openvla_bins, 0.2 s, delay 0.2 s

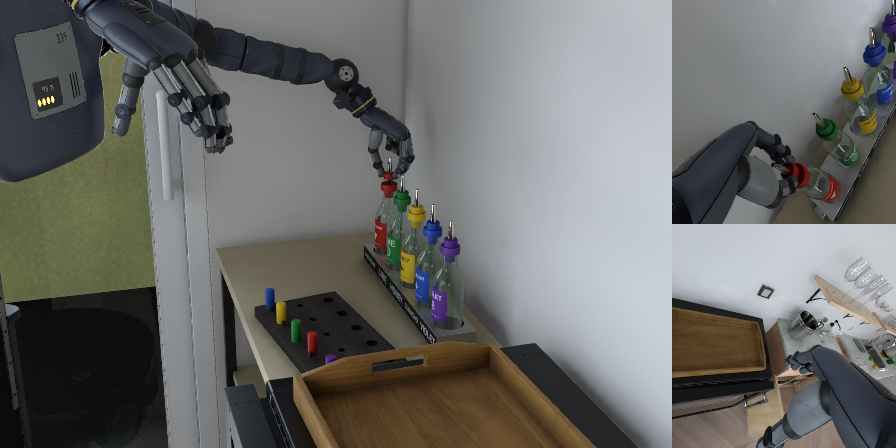R -168 -95 943, 0 93 36, 93 13 -33, 96, tips 15 -12 123, 21 106 124, 4 106 125, -13 107 122, -28 104 102. L 113 -110 1943, 1 93 36, -98 -6 18, 15, tips 16 -30 124, 24 -59 125, 7 -61 125, -10 -43 56, -22 -42 51. Base. Camera 819, 0 -93 -36

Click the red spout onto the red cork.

128 128 128 128 128 128 255 128 128 128 128 128 128 128 128 128 128 128 128 128 128 128 127 136 132 127 128 129 1 128 128 128 128 128 128 128 128 128 128 128 128 128 128 128 128 128 128
